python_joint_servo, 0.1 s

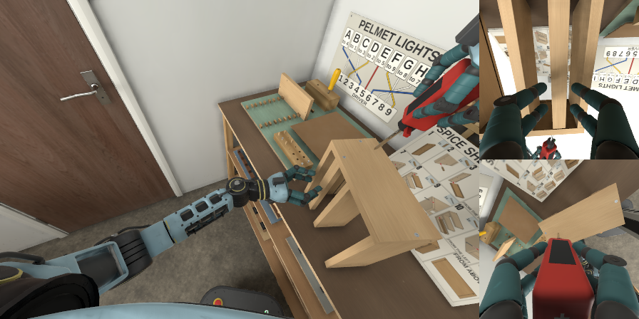R joints 137 62 -103 107 -67 101 61, 432 -266 463, 20 4 -98, -95 27 -18, 33, tips 20 -23 130, 19 27 130, -19 24 130, -19 -25 131. L joints 20 11 -52 83 -60 28 -9, 449 -162 161, 25 -97 1, 97 25 1, 35, tips 18 25 131, 19 -25 131, -19 -25 131, -19 25 131. Torso joints 763. Base. Head 8 52. Camera 128 9 656, 61 9 -79, 14 -99 0
right.servo_j([2.391, 1.079, -1.797, 1.863, -1.171, 1.767, 1.071])
right.gripper.move(0.033)
right.move_thumb(0.020, -0.023, 0.130)
right.move_index(0.019, 0.027, 0.130)
right.move_middle(-0.019, 0.024, 0.130)
right.move_ring(-0.019, -0.025, 0.131)
left.servo_j([0.347, 0.197, -0.900, 1.441, -1.047, 0.493, -0.153])
left.gripper.move(0.035)
left.move_thumb(0.018, 0.025, 0.131)
left.move_index(0.019, -0.025, 0.131)
left.move_middle(-0.019, -0.025, 0.131)
left.move_ring(-0.019, 0.025, 0.131)
torso.move(0.763)
base.move(0.000, 0.000, 0.000)
head.move(0.139, 0.906)

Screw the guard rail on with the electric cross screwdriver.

right.servo_j([2.472, 1.389, -1.758, 2.075, -1.300, 1.767, 1.169])
right.gripper.move(0.019)
right.move_thumb(0.019, 0.015, 0.107)
right.move_index(0.019, -0.028, 0.088)
right.move_middle(-0.019, -0.028, 0.089)
right.move_ring(-0.019, 0.030, 0.087)
left.servo_j([0.346, 0.197, -0.897, 1.438, -1.045, 0.496, -0.156])
